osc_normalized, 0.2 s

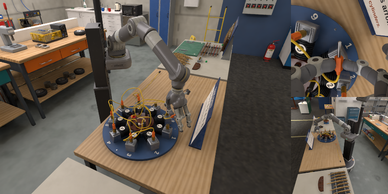R 348 -643 993, -1 1 -100, 39 -92 -1, 10, tips 0 -19 157, 30 94 176, 0 15 160, -30 96 176. Base. Camera 65 -1372 1644, 13 82 -56, 99 -16 0

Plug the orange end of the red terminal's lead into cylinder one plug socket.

[-0.078, -0.051, -0.144, -0.001, -0.002, -0.016, 1.00, 0.000, 0.000, 0.000, 0.000, 0.000, 0.000, 0.000, 0.000, 0.000, 0.000, 0.000, 0.000, 0.000, 0.000, 0.000]
